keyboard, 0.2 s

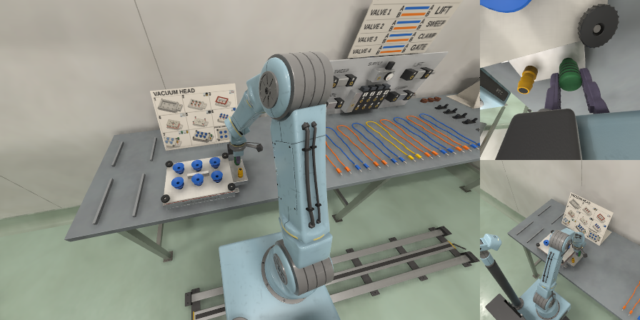R -10 549 483, 0 100 0, -16 0 99, 28. Base. Camera 624, 0 75 66, 100 0 0

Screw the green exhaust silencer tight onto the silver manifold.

> a5 e23 x10
